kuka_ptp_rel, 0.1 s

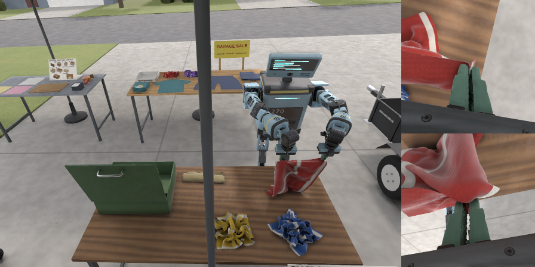R joints 112 2 -114 33 -57 101 -153, 575 -119 290, -28 -1 -96, 1 -100 0, 6. L joints 112 4 -113 37 -58 100 -151, 572 125 293, -27 1 -96, 1 100 1, 2. Torso joints 504. Base. Camera 1730 -520 1265, -83 -6 -56, -4 100 -5

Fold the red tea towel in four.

R: PTP_REL {A1 2.27, A2 1.50, A3 0.30, A4 3.45, A5 -0.87, A6 -2.26, A7 1.54}
R: GRIP(3.9)
L: PTP_REL {A1 1.85, A2 0.78, A3 0.38, A4 1.70, A5 -0.85, A6 -1.32, A7 0.82}
L: GRIP(0.0)
